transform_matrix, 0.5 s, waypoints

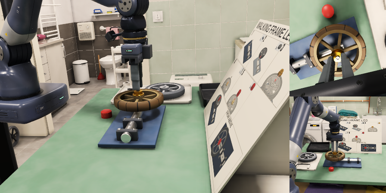R 579 -89 956, -2 0 -100, -7 100 1, 17. Base. Camera 869 -825 1170, -33 89 -30, 94 32 -7
matrix: -0.997 -0.071 -0.023 0.579 -0.071 0.997 0.004 -0.089 0.022 0.006 -1.000 0.956; gripper: 0.017
base: 0.000 0.000 0.000

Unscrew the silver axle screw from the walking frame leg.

matrix: -0.997 -0.072 -0.022 0.579 -0.072 0.997 0.004 -0.089 0.022 0.006 -1.000 0.950; gripper: 0.000
